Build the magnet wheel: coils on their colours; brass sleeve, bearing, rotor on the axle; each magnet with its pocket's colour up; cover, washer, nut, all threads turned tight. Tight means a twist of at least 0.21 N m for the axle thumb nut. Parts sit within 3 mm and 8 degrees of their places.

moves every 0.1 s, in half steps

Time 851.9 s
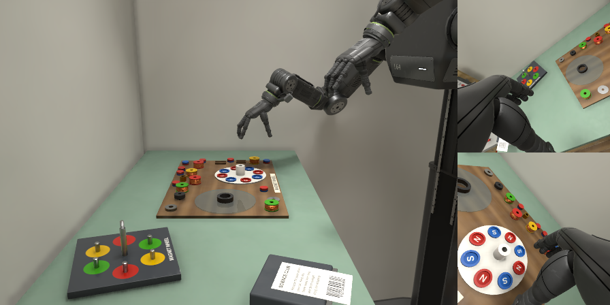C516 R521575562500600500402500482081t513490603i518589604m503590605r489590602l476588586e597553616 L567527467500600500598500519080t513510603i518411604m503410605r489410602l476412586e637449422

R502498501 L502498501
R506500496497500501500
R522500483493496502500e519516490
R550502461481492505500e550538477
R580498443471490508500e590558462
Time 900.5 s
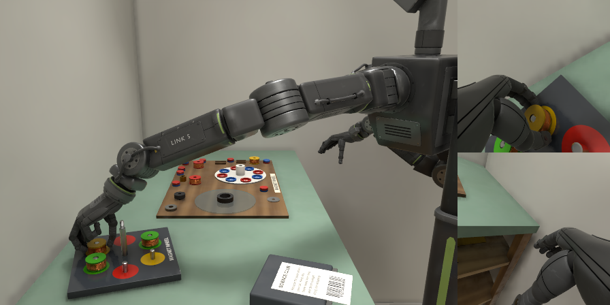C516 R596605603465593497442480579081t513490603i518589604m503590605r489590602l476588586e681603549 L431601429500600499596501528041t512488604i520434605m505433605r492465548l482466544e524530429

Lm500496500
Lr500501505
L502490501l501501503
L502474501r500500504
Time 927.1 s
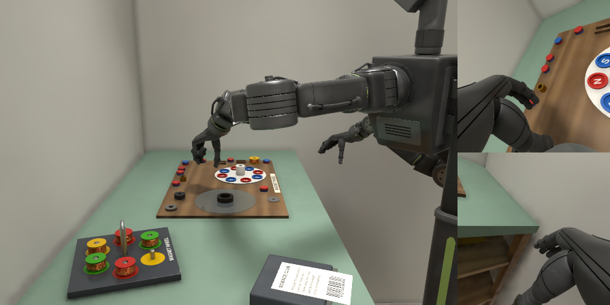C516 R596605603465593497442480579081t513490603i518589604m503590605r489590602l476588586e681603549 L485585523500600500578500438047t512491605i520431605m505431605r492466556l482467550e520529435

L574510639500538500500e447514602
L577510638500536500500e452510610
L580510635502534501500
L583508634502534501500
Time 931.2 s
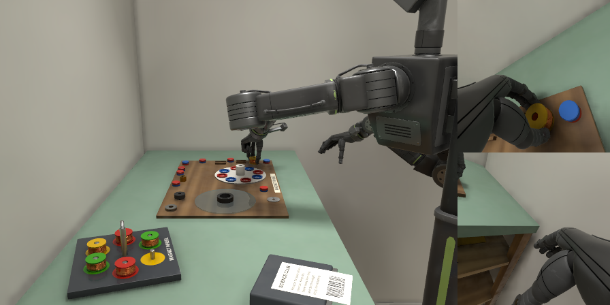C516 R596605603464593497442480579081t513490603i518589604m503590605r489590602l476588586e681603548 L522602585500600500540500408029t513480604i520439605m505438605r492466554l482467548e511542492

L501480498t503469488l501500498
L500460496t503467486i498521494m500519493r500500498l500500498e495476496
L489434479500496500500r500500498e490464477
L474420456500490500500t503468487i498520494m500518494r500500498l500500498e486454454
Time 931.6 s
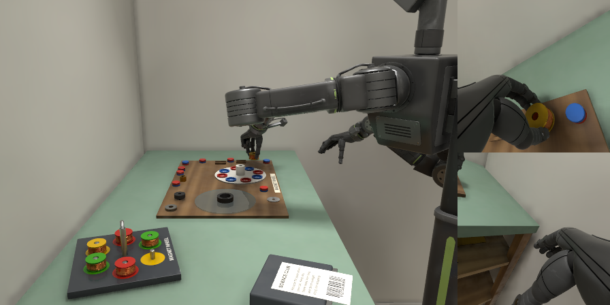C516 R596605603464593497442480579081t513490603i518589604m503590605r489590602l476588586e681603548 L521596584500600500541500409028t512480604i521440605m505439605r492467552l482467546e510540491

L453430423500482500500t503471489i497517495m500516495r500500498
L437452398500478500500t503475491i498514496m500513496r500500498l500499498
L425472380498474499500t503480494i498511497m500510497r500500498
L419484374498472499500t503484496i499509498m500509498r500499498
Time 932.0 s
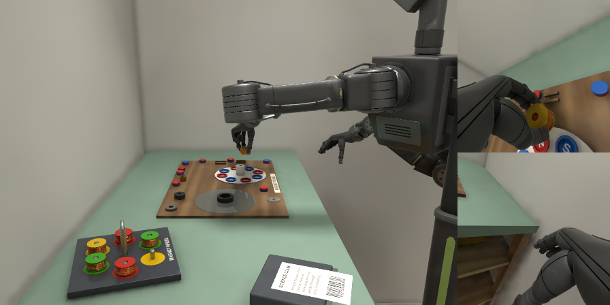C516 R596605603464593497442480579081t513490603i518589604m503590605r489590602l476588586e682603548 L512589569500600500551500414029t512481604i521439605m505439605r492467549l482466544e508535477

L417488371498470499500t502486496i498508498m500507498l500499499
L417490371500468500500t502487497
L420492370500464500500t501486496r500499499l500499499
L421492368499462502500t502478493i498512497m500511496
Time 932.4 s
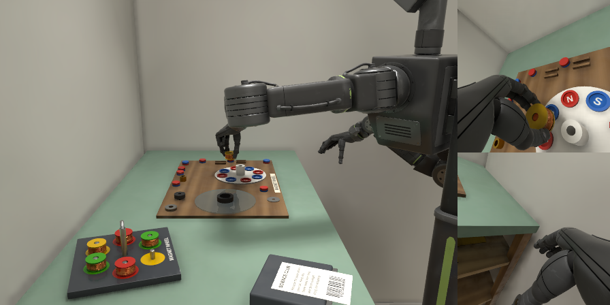C516 R596605603464593497442480579081t513490603i518589604m503590605r489590602l476588586e681603548 L499588549500600501565500424029t512482604i520440605m505440605r492465548l482465543e511533458

L424492365499462502500t503468488i498517495m500516494
L429490365497460501500t504466486i498518494m500517493r499499499
L434490362498460499500t504465485i498520494m500518493
L437490359498458499500t504465486i498519494
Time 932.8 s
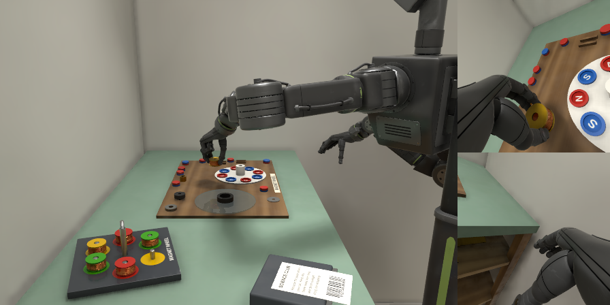C516 R596605603464593497442480579081t513490603i518589604m503590605r489590602l476588586e681603549 L487587529500600500579500439028t512481604i521440605m505440605r491465547l482465543e517531442

L442490357500458500500t504467487i497518495m500517494r500499500
L447490357500458500500t504471490i497515496m500515495
L451490356500458500500t504476493i497512497m500511496e561486421
Re497500501 L454490355497456501500t504482495i498510498m500509497e563490426
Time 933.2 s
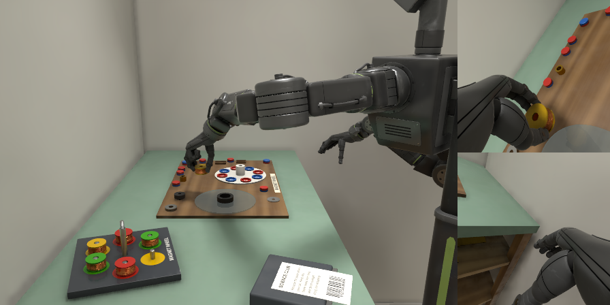C516 R596605603465593497442480579081t513490603i518589604m503590605r489590602l476588586e681603549 L479585507500600501591500458028t512481604i520440605m505440605r491464547l482465543e525528428

L459490353497456501500t503485497i498508498m500507498
L462490352499458502500t502487497i499507498m501506498
L467490349500458500500i499508498
L469490350500460500500t502480495i499511498m500509498
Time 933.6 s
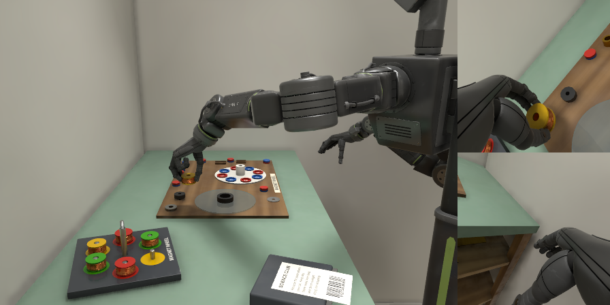C516 R596605603464593497442480579081t513490603i518589604m503590605r489590602l476588586e681603549 L472584484500600501598500480029t513482604i520440605m505440605r491464547l482465543e536526418

L473490350498460499500t503472491i498515497m500513496
L476490349498460499500t503469488i498517495m499514494e562494458
L476490347497462501500t503470489i498516495m500514494
L478490347499464502500t502473491i498515496m500512495
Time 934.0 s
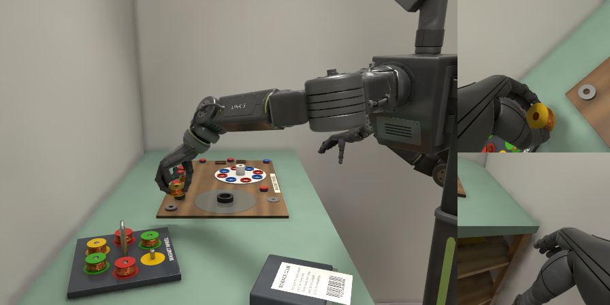C516 R596605603464593497442480579081t513490603i518589604m503590605r489590602l476588586e681603549 L468583461500600500600500501028t512481604i521440605m505441605r491464547l482465543e545525411

L478490347499466502500t503475492i497514496m500511496
L478490347500468500500t502478494i497512497m500510497
L477490349500470500500t502482495i498510497m500507497
L479496352500472500500t502485496i499508498m500506498e529498488
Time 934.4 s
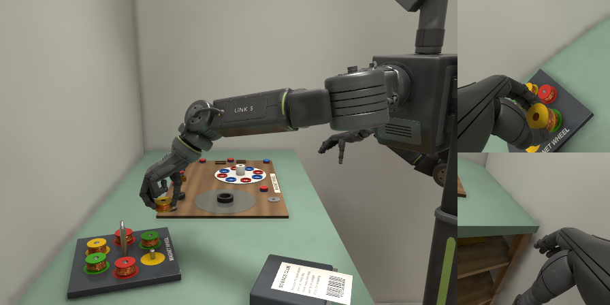C516 R596605603464593497442480579081t513490603i518589604m503590605r489590602l476588586e681603548 L464582437500600501598500517028t512482604i520440605m505441605r491464547l482465543e553523407

L481524372497476501500t502487497i499507498m500505498e518508492
L485552395497480501500t502485497i498509498m500507498
L491566434t502478494i498513497m500510497
L496562466t503471490i498516496m500513495
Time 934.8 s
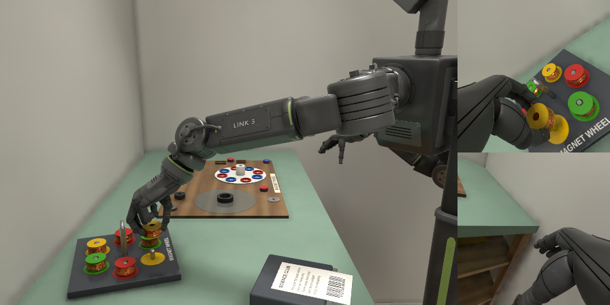C516 R596605603465593497442480579081t513490603i518589604m503590605r489590602l476588586e681604549 L462589422500600500596500527028t512482604i520440605m505441605r491464547l482465543e554525406

L501542487t503470489m500513495
Lm500513495
Lt503472491
Lt503474492i498515496m500512496
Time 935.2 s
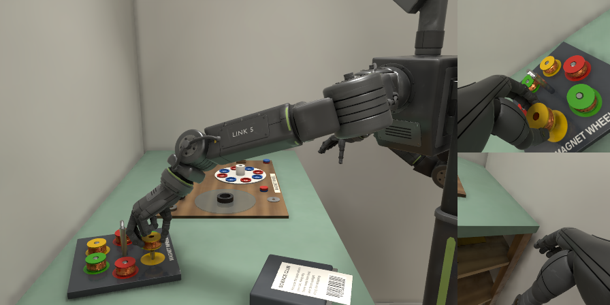C516 R596605603464593497442480579081t513490603i518589604m503590605r489590602l476588586e681604549 L462593421500600500596500528028t512481604i520440605m505441605r491464547l482465543e553526407

Lt503477493i498513496m500511496
Lt503481495i498511497m500509497
Lt502484496i498509498m500507498
Lt502486497i498508498m500506498
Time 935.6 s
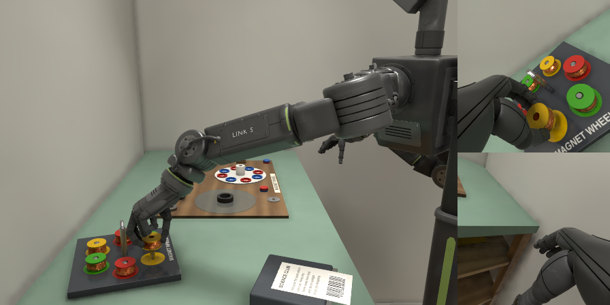C516 R596605603465593497442480579081t513490603i518589604m503590605r489590602l476588586e681604549 L462594421500600500596500528029t512482605i520440605m506441605r491464547l482465543e553526407

L503498503t502486497
Lt502482496i498510498m500508498
Lt503477493i498512497m500510497
Lt503474492i498514497m499511497
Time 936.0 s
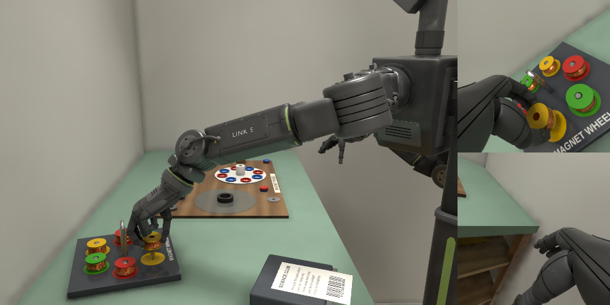C516 R596605603465593497442480579081t513490603i518589604m503590605r489590602l476588586e681604549 L462594421500600500596500528028t513482605i520440605m506441605r491464547l482465543e553526407

hold
Lt502476492
Lt502477493i498513496m500510496
Lt502480495i499512497m501509497
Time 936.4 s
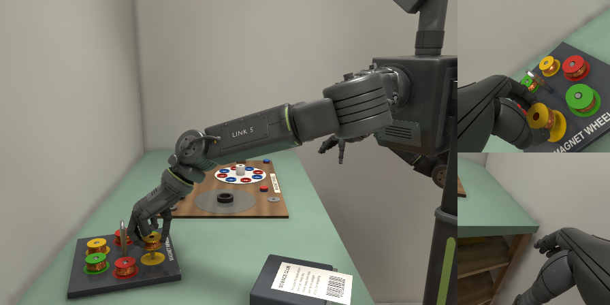C516 R596605603465593497442480579081t513490603i518589604m503590605r489590602l476588586e681604549 L462594421500600500596500528028t513481604i519440606m505441605r491464547l482465543e553526407

L502500501501500503500t501482495i499511497m501508497
L503504499502500505500t501483496i499510498m501507498
L503506497t501485496i498509498m500506498
L503508497
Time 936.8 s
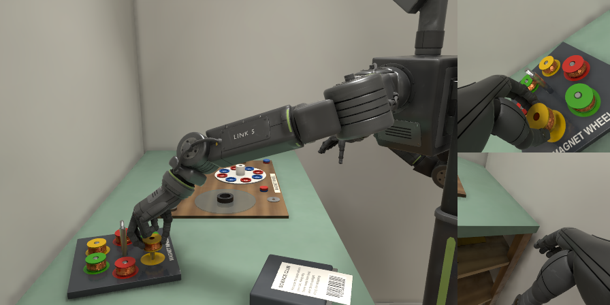C516 R596605603465593497442480579081t513490603i518589604m503590605r489590602l476588586e681604549 L462594421498600501596502528029t512482605i520440606m506441605r491464547l482465543e554526406

L503508499
L503510499t502481495i499511497m500508497
L502512501t502476493i499513496m500510496
L502512501t502475492i499514496m500511496
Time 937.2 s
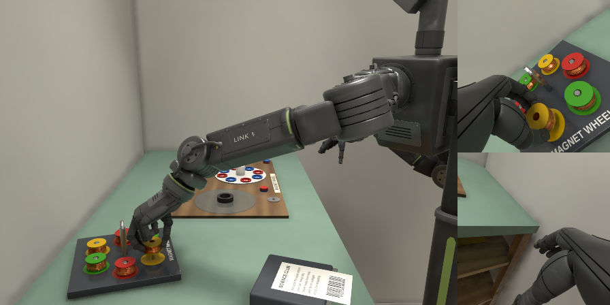C516 R596605603464593497442480579081t513490603i518589604m503590605r489590602l476588586e681604549 L462596420498600501596502528028t512482604i520440605m506441605r491464547l482465543e553526406

L502514501t503474492
L502514501t504473491i498514496m499512496
L502514501
L502514501t504475492m499511496
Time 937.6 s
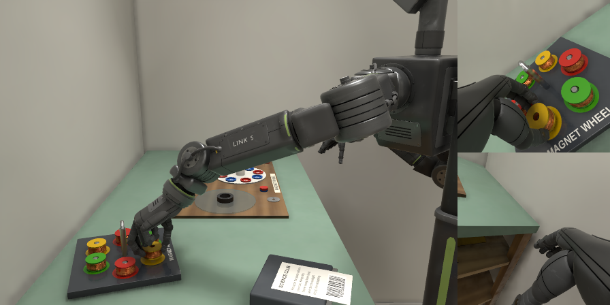C516 R596605603464593497442480579081t513490603i518589604m503590605r489590602l476588586e681604549 L462599420498600501596502528028t512481604i520440605m505441605r491464547l482465543e553527407

L502514501t503477494i498513497m500510497
Lt503478494i498512497m500509497
Lt503479494m500508497
Lt503483496i498510498m500507498
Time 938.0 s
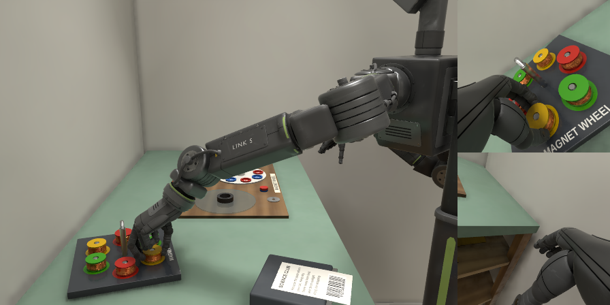C516 R596605603464593497442480579081t513490603i518589604m503590605r489590602l476588586e681604549 L462601420498600501596502527028t512481604i520440605m505441605r491464547l482465543e552527407

Lt502484496
Lt502483496
Lt502482495
L502500501t502484496i499510498
Lt501493499i500504499m500503499
Lt500501500i500499500m500499500
Lt500501500
Lt500502500i499498500m500498500
Lt500502500i500498500m500498500
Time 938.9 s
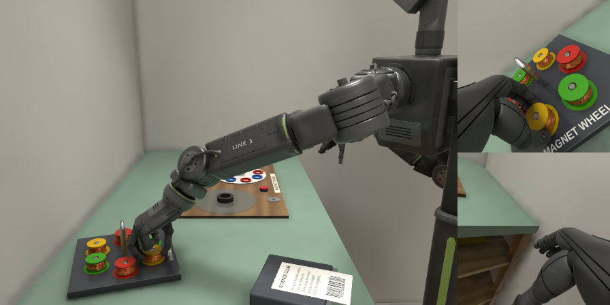C516 R596605603465593497442480579081t513490603i518589604m503590605r489590602l476588586e681604549 L462601420498600501596502528033t512484605i520438606m505439605r491464547l482465543e552527407

Lt500504500i500496500m500495500
Lt500507500i500493500m500492500r500500503l500500502
Lr500502505l500501503
Li500497500r500501503l501502505
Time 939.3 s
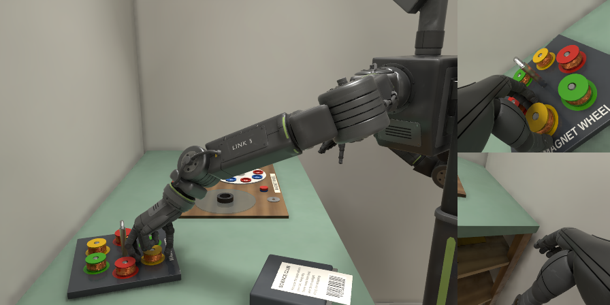C516 R596605603464593497442480579081t513490603i518589604m503590605r489590602l476588586e681604549 L462601421498600501596502528046t512490605i520431606m505431605r491465551l482466545e552527407

Lt501501500r500502505l500501503
Lr500501504l500500502
L502496501r500501503l500500501
L502482501r500500502l500500501
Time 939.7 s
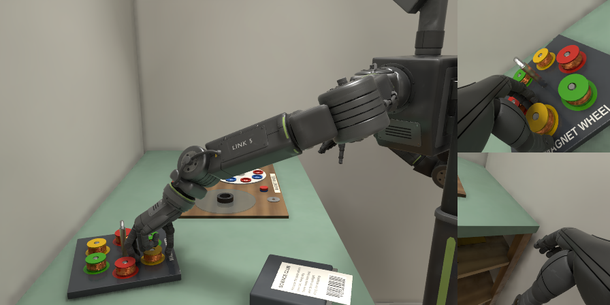C516 R596605603465593497442480579081t513490603i518589604m503590605r489590602l476588586e681604549 L462601421498600501596502528047t513491605i520431606m505431605r492466555l482466548e552527407

L502462501l500500501
L502430505l500500501
L503400514499504502500e523484490
L505388543500510500500l501500501
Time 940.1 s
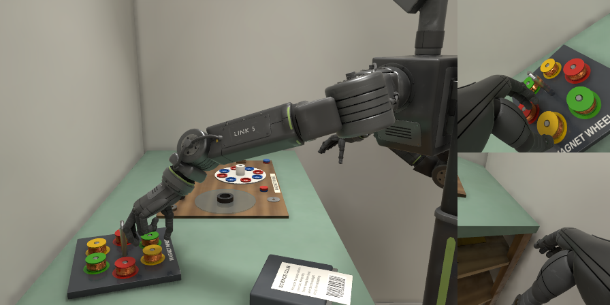C516 R596605603464593497442480579081t513490603i518589604m503590605r489590602l476588586e681604549 L461590422498600501596502527047t513491605i520431606m505431605r492466556l481467549e554525406

L505392575500516500500
L504422609500520500500
L503458634500524500500l500501501
L502488649500526500500
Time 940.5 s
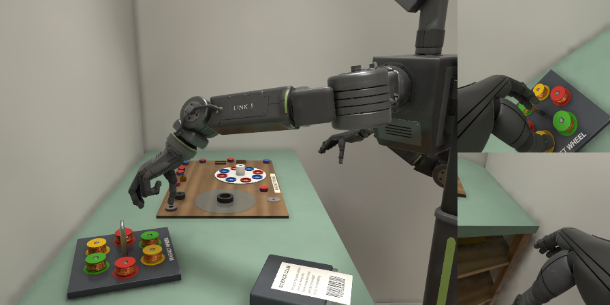C516 R596605603464593497442480579081t513490603i518589604m503590605r489590602l476588586e681603549 L462579438498600501599502517047t513491605i520431606m505431605r492466556l482467550e554523406

L501506655500528500500
L503514656500530500500
L505518657500532500500
L505518657501534498500
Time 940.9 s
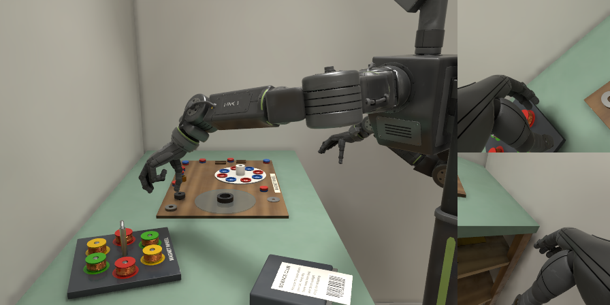C516 R596605603465593497442480579081t513490603i518589604m503590605r489590602l476588586e681603549 L462581461498600500600502501047t513491605i520431606m505431605r492466556l482467550e544524411

L505520657501534498500
L505520657501534498500
L505520657500534500500
L505518657500534500500
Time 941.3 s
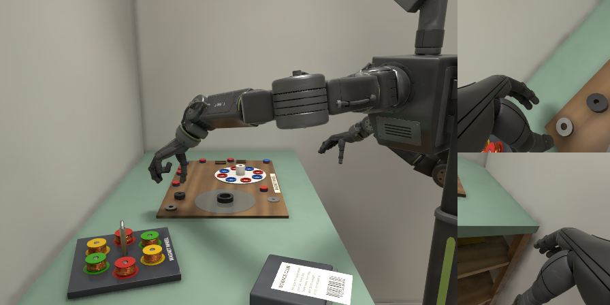C516 R596605603465593497442480579081t513490603i518589604m503590605r489590602l476588586e681603549 L462584485499600500599501483047t513491605i520431606m505431605r492466556l482467550e532526420

L505518657500534500500
L505518657500532500500
L505518657500532500500
L505518657500530500500
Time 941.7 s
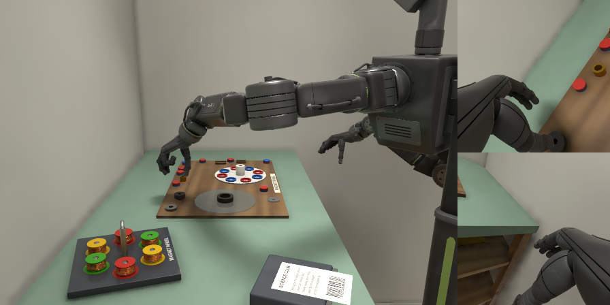C516 R596605603465593497442480579081t513490603i518589604m503590605r489590602l476588586e681603549 L462588509500600500594500466047t513491605i520431606m505431605r492466556l482467550e521529434

L506520655500526500500e442520608
L505526650500524500500e448518615
L505532640500520500500
L504538609
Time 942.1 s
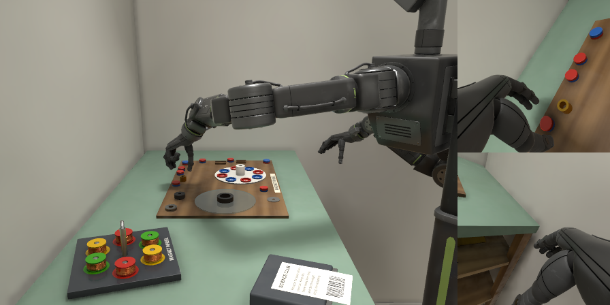C516 R596605603465593497442480579081t513490603i518589604m503590605r489590602l476588586e681603548 L462592532500600500589499455047t513491605i520431606m505431605r492466556l482467550e513532451

L504542572502510501500
L503536536
hold
hold
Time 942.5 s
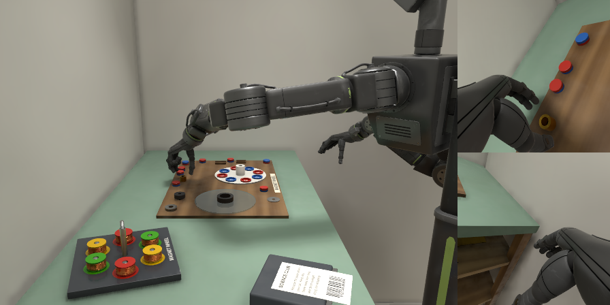C516 R596605603465593497442480579081t513490603i518589604m503590605r489590602l476588586e681603548 L463597539500600500588500452047t513491605i520431606m505431605r492466556l482467550e511535459

hold
hold
hold
L502508501t500495500i500504500m500505500
L503516499i500505500
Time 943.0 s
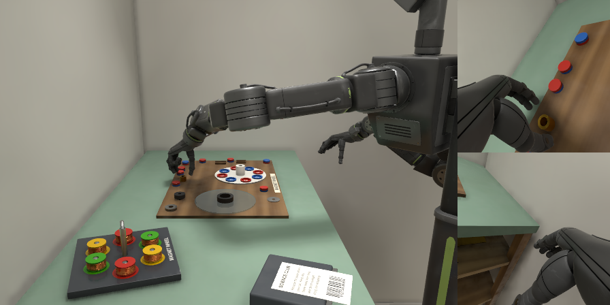C516 R596605603465593497442480579081t513490603i518589604m503590605r489590602l476588586e681603548 L463598539500600500588500452043t513489605i520433606m505433605r492466556l482467550e511535459

L503524499t500495500m500505500
L503524499t500496500i500506500m500505500
L503518499t500496500m500505500
Lt499500500i500501500m500501500
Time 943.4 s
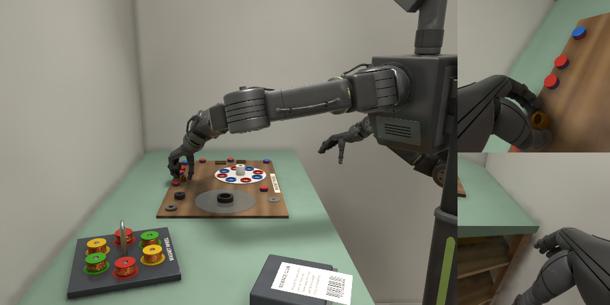C516 R596605603465593497442480579081t513490603i518589604m503590605r489590602l476588586e681603548 L463602539500600500588500452032t513484605i520439606m505439605r492466556l482467550e511537460

Lt500490499i500505499m500505499r500500499l501500499
Lt500498500i500501500m500501500r500500499
Lt500493499i500505499m500504499
Lt500502500i500499500m500499500r500500501
Lr500500501l500500501
hold
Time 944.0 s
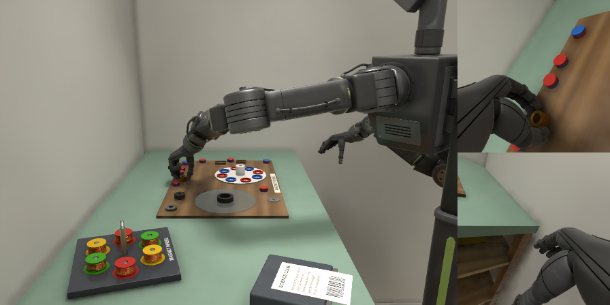C516 R596605603465593497442480579081t513490603i518589604m503590605r489590602l476588586e681603548 L463602539500600500588500452027t513481604i520441605m505440605r492466556l482467550e511537460

hold
Li500499500
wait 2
Lt500496500i500504500m500504500
hold
Lt500496500i500504500m500504500
Lt500496500i500505500m500504500
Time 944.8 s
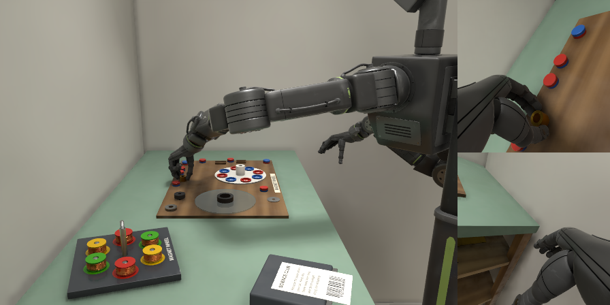C516 R596605603465593497442480579081t513490603i518589604m503590605r489590602l476588586e681603548 L463602539500600500588500452021t513477604i520444605m505444605r492466556l482467550e511537460

Lm500504500
Lt500497500i500504500
Lt500494498i500503499m500502499r500500499l500500499
Lt502481493i499509497m500508496r500500498l500500498
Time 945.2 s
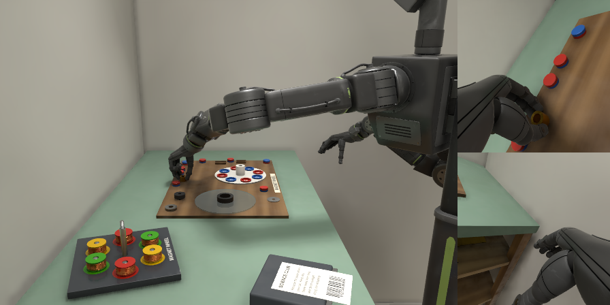C516 R596605603465593497442480579081t513490603i518589604m503590605r489590602l476588586e681603548 L463602539500600500588500452015t513475604i520447605m505447605r492466556l482467550e511537460

Lt504470486i498514494m500513493r500500497
Lt504470485i497516494m500514493l501500498
L503488499t504470485i497517493m499516492r500500498l501499498
L501470496499498502500r500500498
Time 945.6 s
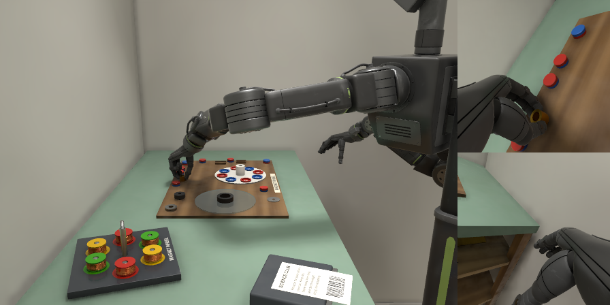C516 R596605603465593497442480579081t513490603i518589604m503590605r489590602l476588586e681603548 L463602539500600500588500452011t513471603i520448605m505447605r492466553l483467548e511537460

L499452476499496502500t503473487i497516493r500500498l500500498
L495442442500490500500t502478490i496514495m502514494r500500498l500500498
L490442406500486500500t501482493i497511496m503510496r500500498
L487452375500480500500t501485494i497510496m502509496r500500498l500500498
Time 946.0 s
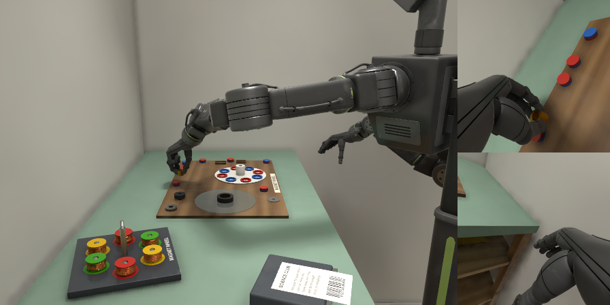C516 R596605603465593497442480579081t513490603i518589604m503590605r489590602l476588586e681603548 L462595532500600500589500455010t514471603i521448605m504447605r492466551l482467545e512534453

L483460358500476500500t500488496i498509497m501508496r500500498
L483466352500472500500t500490497i498507498m500507497r500499498l500499498
L482468349498470499500t499491497i498506498m501506497
L482470349498468499500
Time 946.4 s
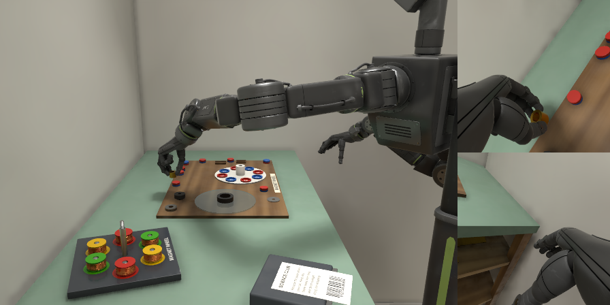C516 R596605603464593497442480579081t513490603i518589604m503590605r489590602l476588586e681603548 L459589510500600501595501468012t513472604i521448605m505448605r492466548l482466543e519530438

L482470349498466499500t500489497i498507498m500507497r500499499l500499499
L481470346500466500500t501485495i498509497m500509496
L483468347500464500500t502481493i498510496m500511495e555486431
L481468346500464500500t502482493r499499499e555490438
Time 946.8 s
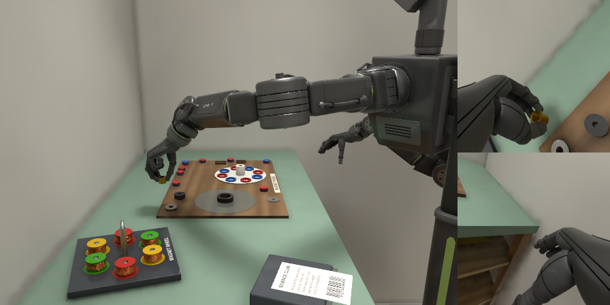C516 R596605603465593497442480579081t513490603i518589604m503590605r489590602l476588586e681603549 L455585487500600500599500485011t513472604i520448605m505447605r492465547l482465543e527527426

L482468349500464500500m500510495e554494444
L483470347500464500500t502483493i498509497e551494451
L483470347500466500500
L483470347498466499500
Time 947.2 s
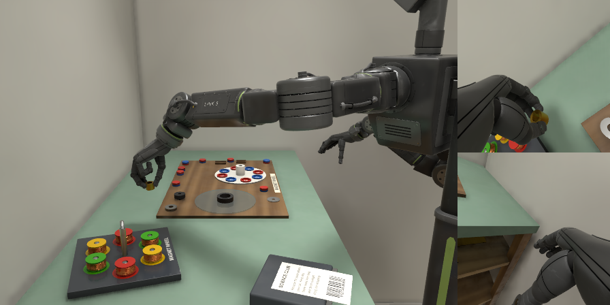C516 R596605603464593497442480579081t513490603i518589604m503590605r489590602l476588586e681603549 L452581464500600501600500504011t513472603i521448605m505447605r491464547l482465542e535526418

L482468349498470499500
L482468349498472499500t501482493i497511496m500511495
L483474352499474502500
L483482356499476502500
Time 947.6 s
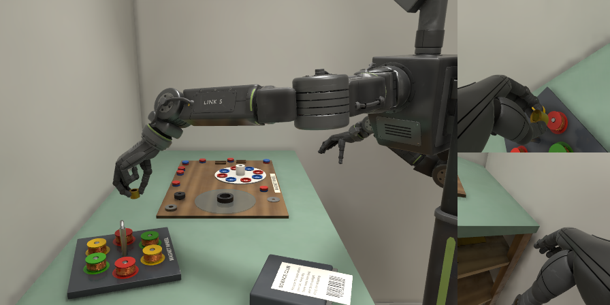C516 R596605603464593497442480579081t513490603i518589604m503590605r489590602l476588586e681603549 L449576441501600501598499520011t513472603i520448605m505448605r491464547l482465542e541525414

L487498381499482502500i498511496
L491518419e509508495
L496528455
hold
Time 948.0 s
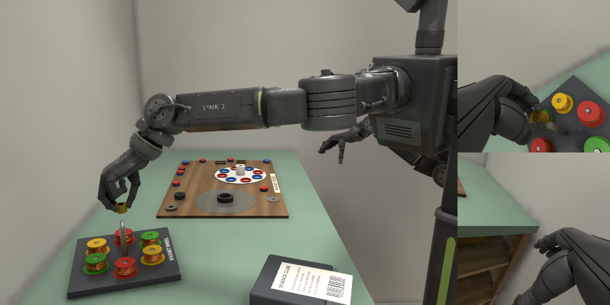C516 R596605603464593497442480579081t513490603i518589604m503590605r489590602l476588586e681603549 L447578425500600501596500527011t513472603i520448605m504448605r491464547l482465542e542525413

L502510494498498499500
L503502499
Lt501483494
hold
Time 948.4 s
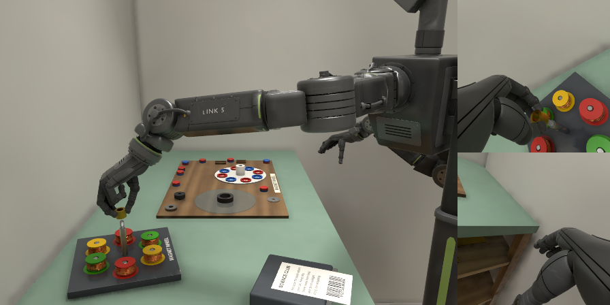C516 R596605603464593497442480579081t513490603i518589604m503590605r489590602l476588586e681603549 L447579424500600500596500528011t513472603i520448605m504448605r491464547l482465542e542525413

hold
L504500501499500502500
L505504504496500505500t501484494i498509497m500510495
L507508505493500506500
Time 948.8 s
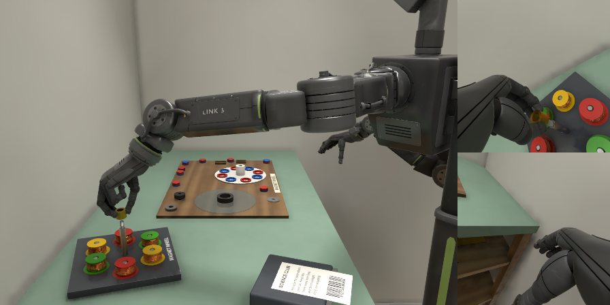C516 R596605603465593497442480579081t513490603i518589604m503590605r489590602l476588586e681603549 L447580424500600499596500528011t513472604i520448605m504448605r491464547l482465542e542525413

L505510504
L503510503
L502510501
L502512501
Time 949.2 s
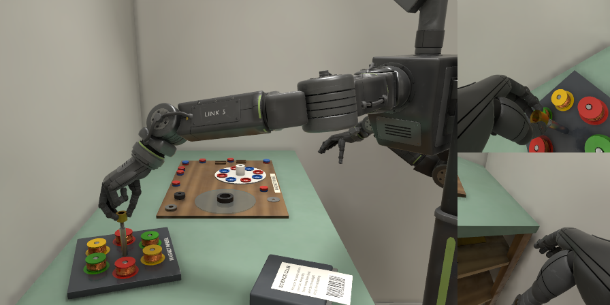C516 R596605603465593497442480579081t513490603i518589604m503590605r489590602l476588586e681603549 L447582425498600497596503528011t513472604i520448605m504448605r491464547l482465542e542525412

L503514499
L503514499
L502514501
L502514501
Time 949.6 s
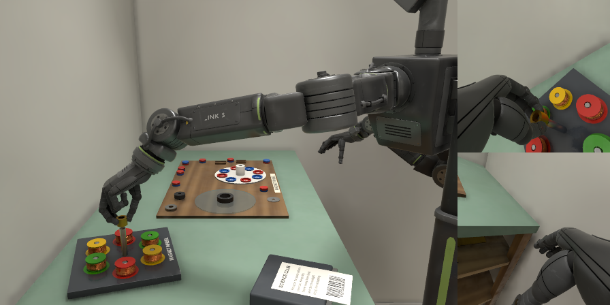C516 R596605603465593497442480579081t513490603i518589604m503590605r489590602l476588586e681603549 L447584425498600497596503528011t513472604i520448605m504448605r491464547l482465542e542525413

L504514501
L504512501
hold
hold
